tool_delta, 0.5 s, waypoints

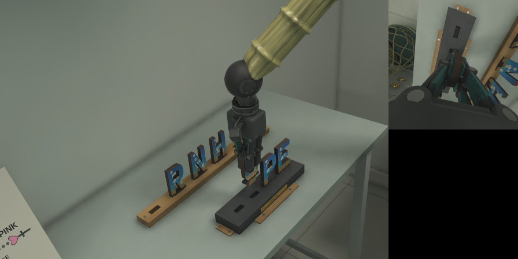R 53 704 934, 0 100 1, -73 -1 68, 11. Camera 1704, -7 54 84, 99 12 0

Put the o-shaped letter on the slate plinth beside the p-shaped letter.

R500491506500501500489
